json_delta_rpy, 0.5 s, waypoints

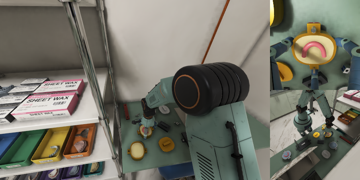R 438 54 27, 1 -1 -100, 92 -40 1, 97, tips 0 -59 147, 48 27 147, -48 27 147. Base. Camera 59 196 663, 79 -13 -60, -16 -99 0

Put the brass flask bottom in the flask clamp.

{"arm": {"position": {"x": -2.4, "y": -14.8, "z": 35.0}, "rotation": {"roll": -0.1, "pitch": -0.3, "yaw": 4.7}, "grip": 0.58, "thumb": {"thumb_x": 0.0, "thumb_y": 23.8, "thumb_z": -2.1}, "index": {"index_x": -32.4, "index_y": -18.4, "index_z": -7.1}, "middle": {"middle_x": 32.9, "middle_y": -16.8, "middle_z": -7.0}}, "base": {"forward": -0.4, "left": -0.4, "turn_left": 0.0}}
